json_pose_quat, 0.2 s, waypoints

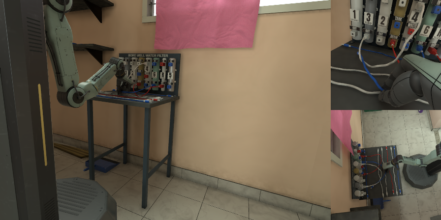R 594 -27 748, 21 37 -90, 94 -32 9, 0, tips 19 46 150, 22 62 150, 8 53 90, -13 48 79. Base. Camera -565 -648 887, 95 23 -20, 24 -97 5
{"arm": {"position": [0.594, -0.027, 0.748], "rotation": [0.090, -0.786, -0.577, -0.201], "gripper": 0.000, "thumb": [0.019, 0.046, 0.150], "index": [0.022, 0.062, 0.150], "middle": [0.008, 0.053, 0.090], "ring": [-0.013, 0.048, 0.079]}, "base": [0.000, 0.000, 0.000]}

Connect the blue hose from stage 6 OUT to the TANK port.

{"arm": {"position": [0.589, -0.022, 0.753], "rotation": [0.099, -0.779, -0.586, -0.201], "thumb": [0.020, 0.058, 0.146], "index": [0.025, 0.052, 0.147], "middle": [0.008, 0.052, 0.086], "ring": [-0.013, 0.048, 0.076]}}
